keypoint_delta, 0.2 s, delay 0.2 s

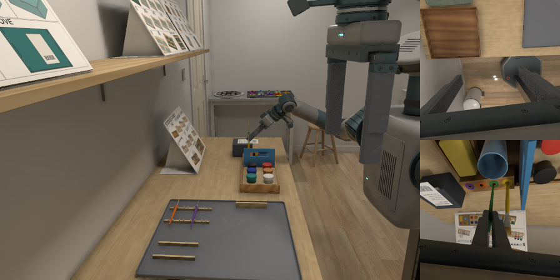R 182 470 1515, -62 72 32, -46 0 -89, 8. L 206 150 463, 0 100 0, 2 0 100, 128. Base. Camera 627, -1 30 95, 100 4 0

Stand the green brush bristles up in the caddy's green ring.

R500536500495500492503500506 L500500500 B500500500
